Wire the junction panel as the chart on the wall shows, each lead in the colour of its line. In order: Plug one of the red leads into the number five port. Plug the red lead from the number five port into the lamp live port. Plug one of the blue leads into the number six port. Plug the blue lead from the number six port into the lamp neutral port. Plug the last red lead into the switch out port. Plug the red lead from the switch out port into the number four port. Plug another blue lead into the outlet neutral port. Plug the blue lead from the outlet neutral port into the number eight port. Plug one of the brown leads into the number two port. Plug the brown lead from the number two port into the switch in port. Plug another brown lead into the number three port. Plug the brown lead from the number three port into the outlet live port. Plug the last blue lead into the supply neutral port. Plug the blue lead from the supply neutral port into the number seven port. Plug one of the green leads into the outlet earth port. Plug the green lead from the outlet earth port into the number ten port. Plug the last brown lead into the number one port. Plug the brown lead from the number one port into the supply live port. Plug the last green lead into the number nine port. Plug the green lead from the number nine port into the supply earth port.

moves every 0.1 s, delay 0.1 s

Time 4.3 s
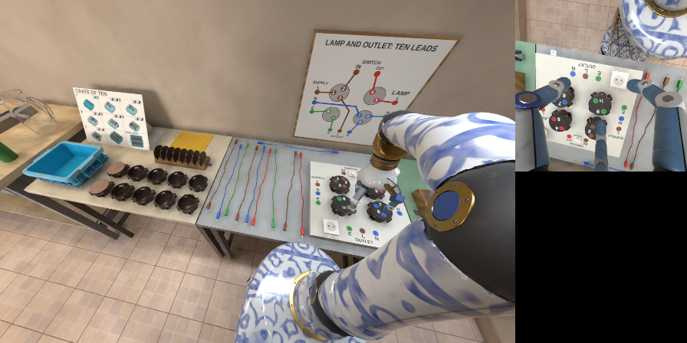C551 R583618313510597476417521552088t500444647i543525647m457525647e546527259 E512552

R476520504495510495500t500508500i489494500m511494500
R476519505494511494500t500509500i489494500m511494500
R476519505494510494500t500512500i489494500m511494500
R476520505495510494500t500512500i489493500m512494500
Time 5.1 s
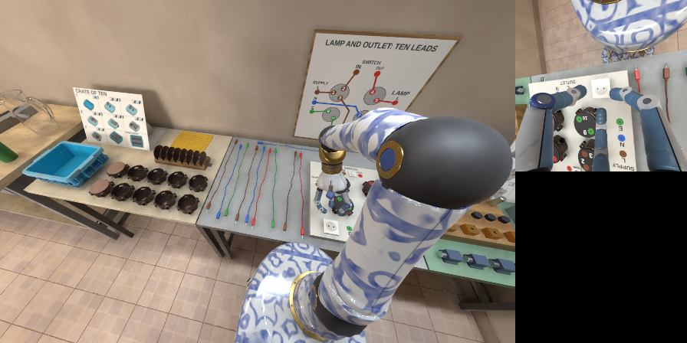C552 R562635317517588456442545568034t500469646i519511647m481511647e545531279 E512552

R476520505496509492500t500505498i490494496m510494496
R477520505495509492500t500502500i499499500m501500500
R477521504495509492500t500505498i494497497m506497497
R478522505496509491500t500512496i489494494m511493494
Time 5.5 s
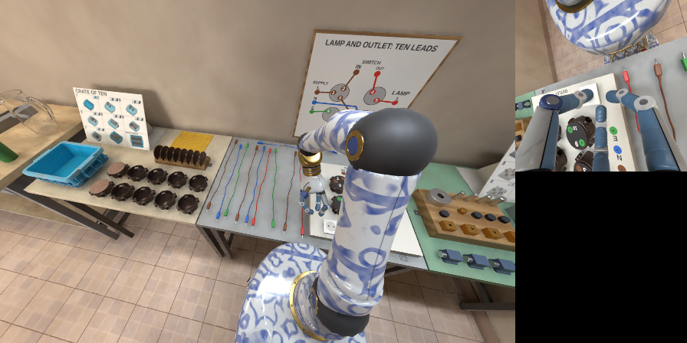C551 R552644319521582447458556571019t500478646i514508645m487508645e542537292 E512552

R480522504497508492500t500499501i502501501m498501501
R484522503498505495500t500497502i506503503m494503503
R488520502
R493515501m495503502
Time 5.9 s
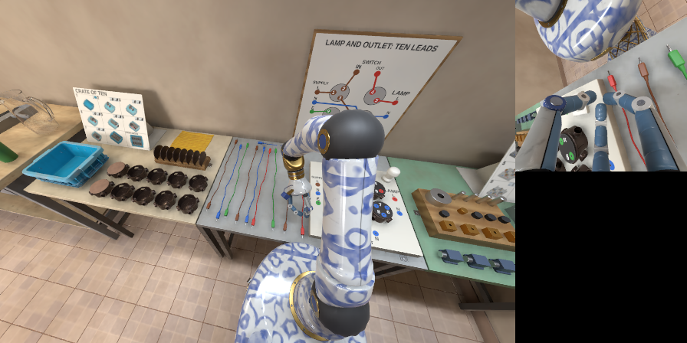C552 R543653320523576440473564571016t500481646i512507645m488507645e537545303 E512552

R497511500
R500506500
hold
hold
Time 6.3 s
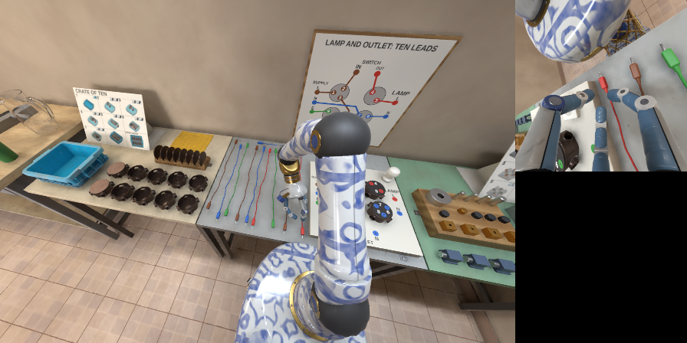C552 R541659320523576440473565572023t500480647i517510646m483510647e536548307 E512552

R500500500
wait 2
R507513491500499500500
R514526483500498500500
R511525486
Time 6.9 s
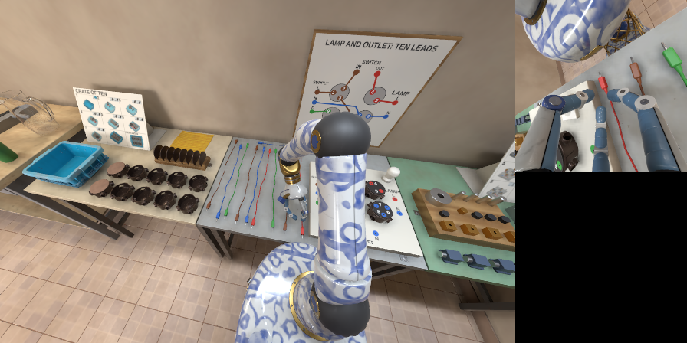C551 R542661319523577440473564572023t500480647i517510646m483510647e536548307 E512552

R504519495
R501513499
R500509500500501500500
R497504501500507500500
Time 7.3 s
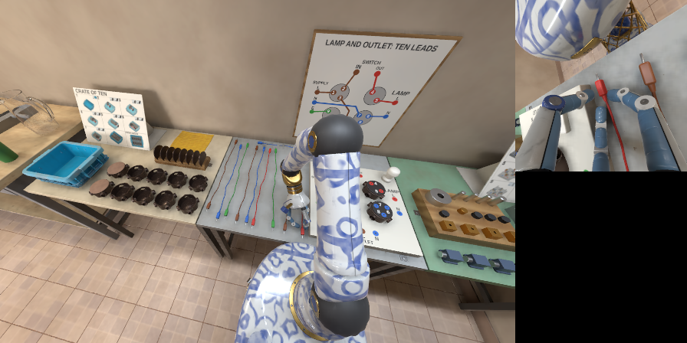C552 R545670315524576440472564571023t500480647i517510646m483510647e537552311 E512552

R493502501499514500500
R492501501499517500500
R492501502499518500500i501502501m500502500
R492500501499518500500
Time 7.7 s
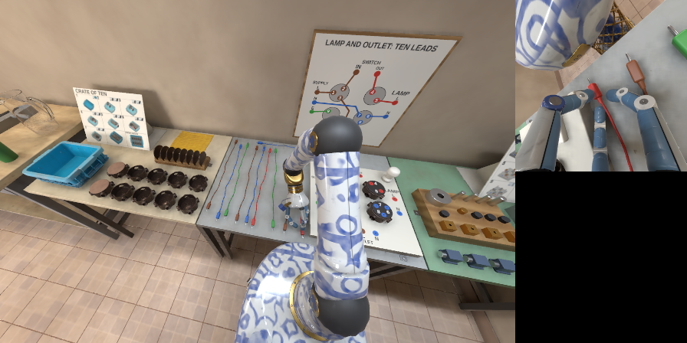C552 R542671316514576436484565574022t500480647i516508646m482508646e538554313 E512552

R493500500499517500500i502503501m501503500
R499501497499511500500i502503501
R504501494m501503501
R504501489i502504501
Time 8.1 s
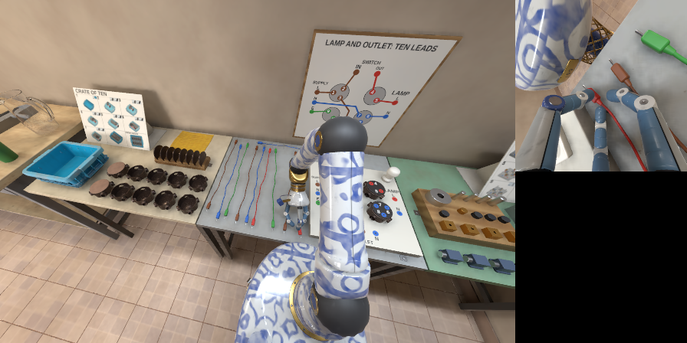C551 R540671316500574433501567574022t500480647i516508646m484509646e542555314 E512552

R502502487i502504502m498503502
R500502491
Ri503505502
Rm496504502
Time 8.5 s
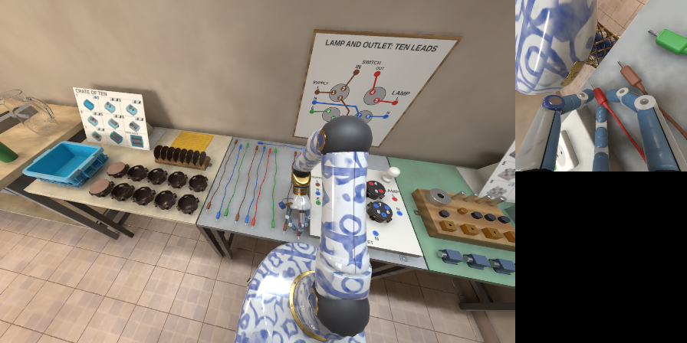C551 R541671312499574433502567574021t500480647i516508646m485509646e542554313 E512552

hold
R500501498i504505503m495504502
R501498496500497500500i505506503
R502496494500494500500m495504503
R501499495500495500500m495503502
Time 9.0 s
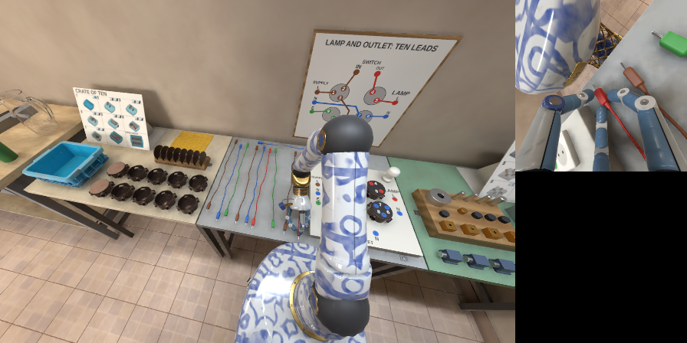C552 R541670311501575433500567575025t500480647i517511647m483511647e542553312 E512552

R500503497m498500501
R500504498i502502501m500499500
hold
Rm501501500
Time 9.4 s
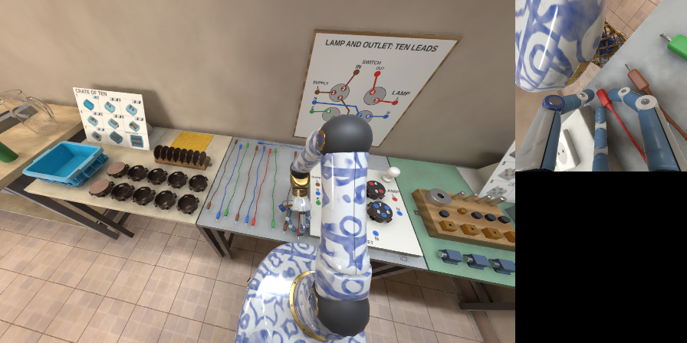C552 R541670310503575434497566575026t500480647i518510647m481510647e541552312 E512552

hold
Rt500503500i498501501m504499500
R500503498t500505500i495498500m506498499
R500503497t500505500i495498500m506497499
Rt500505500i495498500m505498500
Rt500505500i500501500m500501500
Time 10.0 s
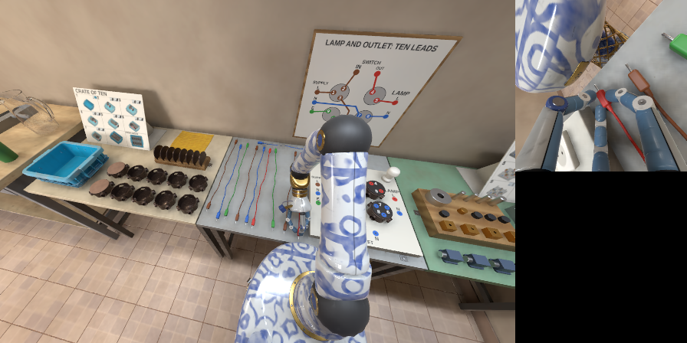C552 R541671310503575434497567575016t500484647i514507646m486507646e541553312 E512552

Rt500501499i497500499m502500499
Rt500506496i489496494m510495494
Rt500512492i481491488m519490488
R500498500t500517490i475487483m525487483
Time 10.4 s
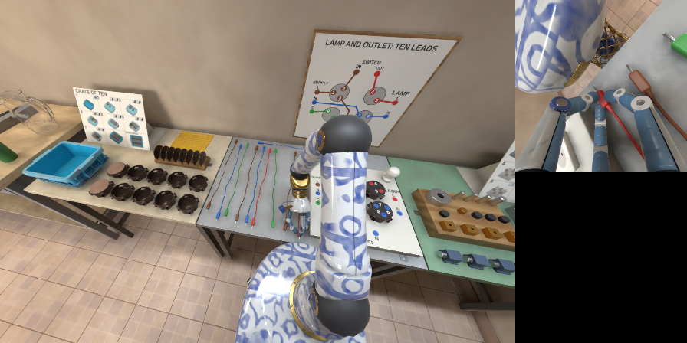C552 R541671310503575433497567575011t500488645i513506646m487506646e541553312 E512552

R500496500t500513492
R500495500t500510495i475490484m524490484
R499492500i475490483
R499486500i475491483
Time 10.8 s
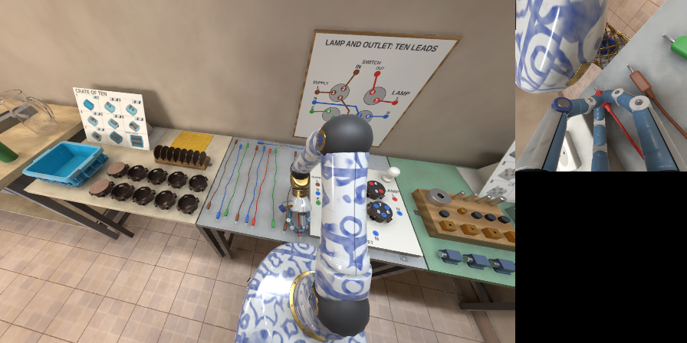C552 R541670310503575433497567575004t500494642i512503645m489503645e541552311 E512552

R500475500502499501500
R500464501504498502500m525491484
R500452502507497504500
R500444502510496505500
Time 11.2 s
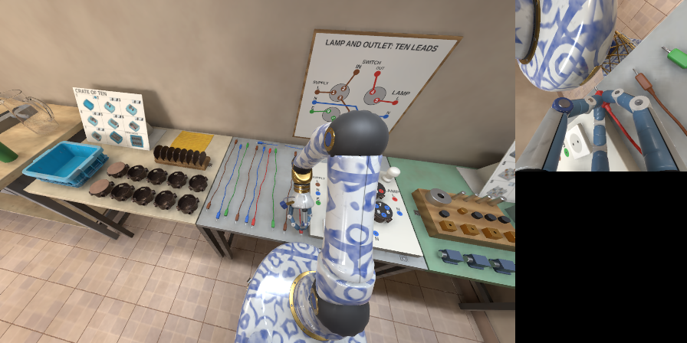C552 R541660310503577436495564577004t500495642i512503645m489504645e542545303 E512552

R501438503512495505500
R501434503512495504500t500508495i474491482m525491483
R501433504512494504500
R501433504512494504500
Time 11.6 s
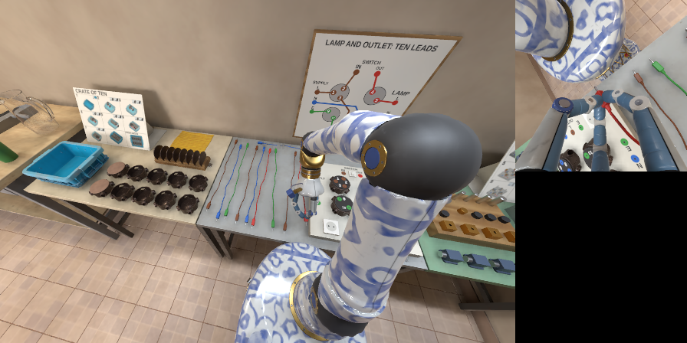C551 R542634312502587451486549586004t500495642i512503645m489504645e542530277 E512552

R501433504512494504500
R502434505512493503500i473492482m526492483
R505437513512493503500
R509443524513493503500
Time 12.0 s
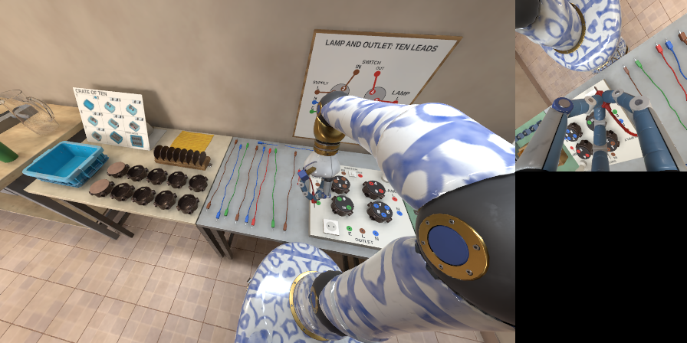C551 R542605314501595470475530592004t500495642i512504645m489504645e542526254 E512552

R514460540517489502500
R520479552521485500500
R527496556522483499500t500507496
R535507552523483498500i472492481m527492482
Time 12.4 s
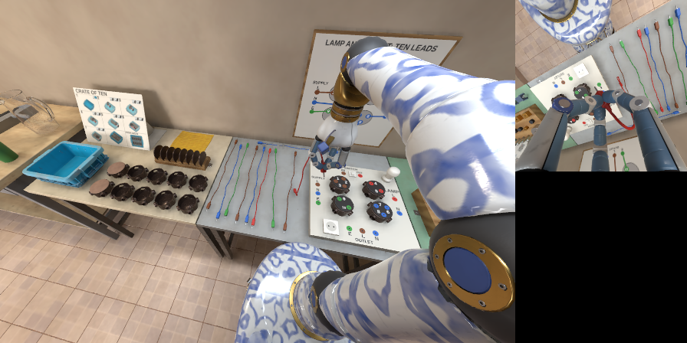C551 R548588330501600494459506591004t500495642i512504645m489504645e542526252 E512552

R545518539519487501500
R553525524513491505500
R558531511510493507500
R559533501509494508500t500506496i472493481
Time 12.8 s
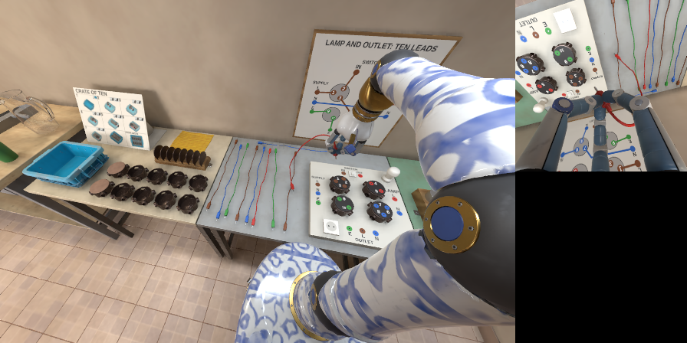C551 R566594348496598519443482580004t500495642i512504645m489504645e545527258 E512552

R560534496508494509500
R561535496507494509500m527492481
R561535497508495508500t500506497
R560534496508495508500
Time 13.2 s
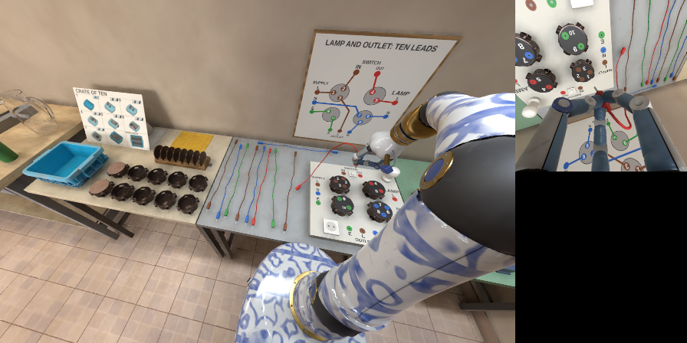C551 R590608347480594528439466571004t500495642i512504645m489504645e552529269 E512552

R560534496508495508500m527492482
R559535497508495508500t500505497
R559537497508495508500
R555537497508496508500
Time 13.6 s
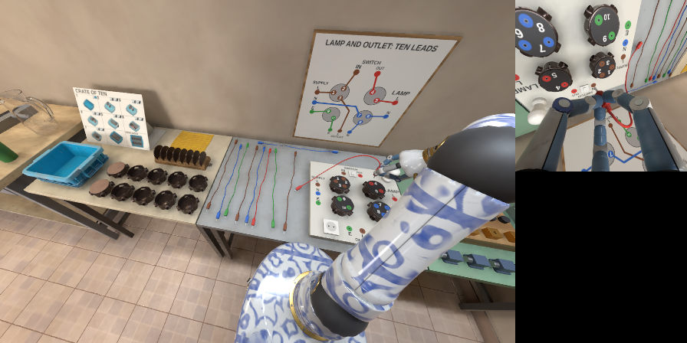C552 R616623346466587537439450561004t500495642i512504645m489504645e572539283 E512552

R546539497506497506500t500505498
R533539497504498503500i472494481m528492481
R518532499e521524507
R507523500501500500500t500504498i471494481e509514506
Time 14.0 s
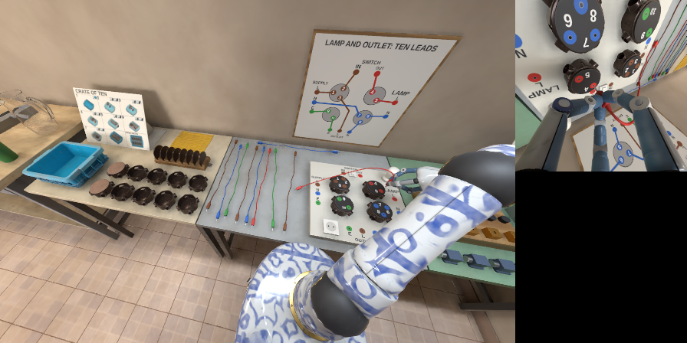C552 R635639345456579542441439553004t500495643i512504645m489504645e594556289 E512552

R502513500m527493482
R501506500
hold
hold
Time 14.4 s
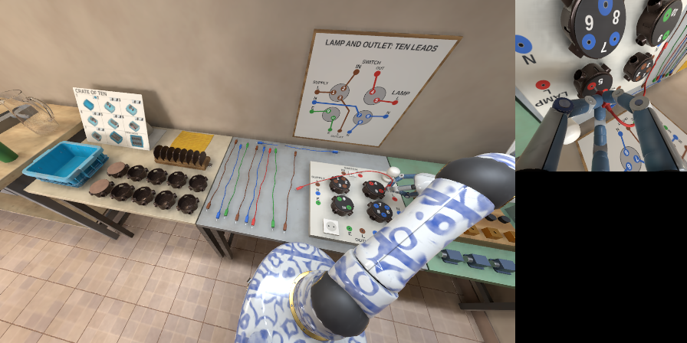C551 R637645345455579543441438553004t500495643i512504645m489504645e597560291 E512552

hold
Rt500503498m528493481
hold
hold
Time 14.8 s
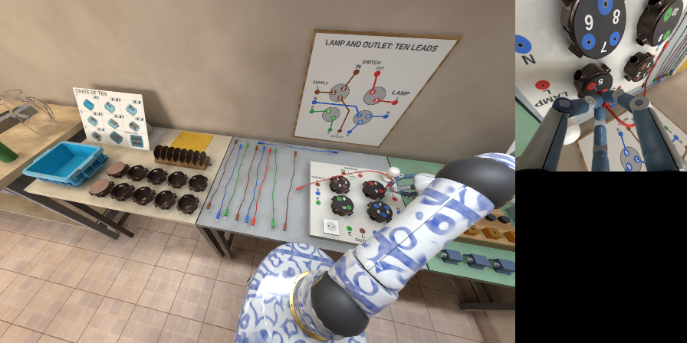C551 R637645345456579543441439553004t500495643i512504645m489504645e597560291 E512552

Rt500503499
hold
R500500501502502499500
R499501504506505498500
